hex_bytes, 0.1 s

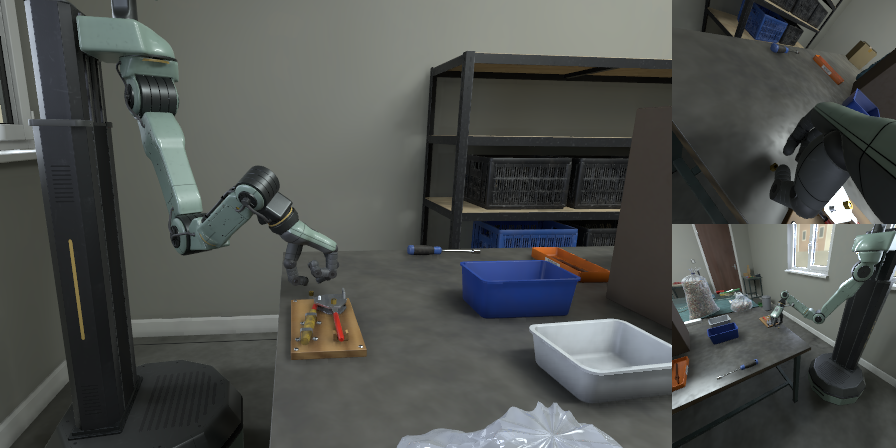R -49 336 869, 0 100 1, 91 -1 42, 7, tips 22 38 129, 24 76 131, 8 52 90, -13 49 80. Base. Camera 361, 0 22 98, 100 -1 0

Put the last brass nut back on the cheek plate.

7FF7FF83E7FF80183BEEC800800800800800800800800800800800800800800800
